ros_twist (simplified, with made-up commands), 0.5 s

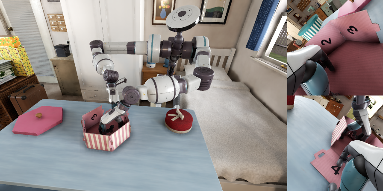R 591 -414 855, 9 2 -100, 96 25 9, 33, tips 25 21 136, 24 93 136, 8 55 93. L 806 -382 870, 14 6 -99, -47 88 -1, 42, tips 13 -17 151, 21 -103 153, 8 -54 93. Camera 1352 -170 1461, -85 -6 -52, -9 100 2

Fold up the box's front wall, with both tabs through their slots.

right_twist: {linear: {x: 0.023, y: -0.002, z: 0.087}, angular: {x: 0.08, y: -0.27, z: 0.00}}
right_gripper: {position: 0.030}
right_thumb: {thumb_x: -0.001, thumb_y: 0.002, thumb_z: 0.000}
right_index: {index_x: 0.000, index_y: 0.000, index_z: 0.000}
right_middle: {middle_x: 0.000, middle_y: 0.000, middle_z: 0.000}
left_twist: {linear: {x: 0.000, y: 0.000, z: 0.000}, angular: {x: 0.00, y: 0.00, z: 0.00}}
left_gripper: {position: 0.037}
left_thumb: {thumb_x: 0.000, thumb_y: 0.002, thumb_z: 0.001}
left_index: {index_x: 0.002, index_y: 0.000, index_z: 0.001}
left_middle: {middle_x: 0.000, middle_y: 0.000, middle_z: 0.000}
